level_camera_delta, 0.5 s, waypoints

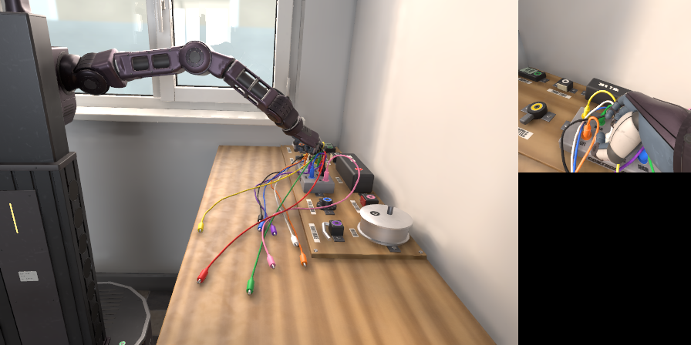R 164 324 1038, 3 90 44, 100 0 -6, 14, tips 14 22 91, 14 61 91, 5 38 65, -9 34 57, -18 33 50. Base. Camera 420, 1 36 93, 100 -3 0

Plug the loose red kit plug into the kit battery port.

R488385487500500500498t500500500i500496500m500499497r500500499l501500500 B500500499
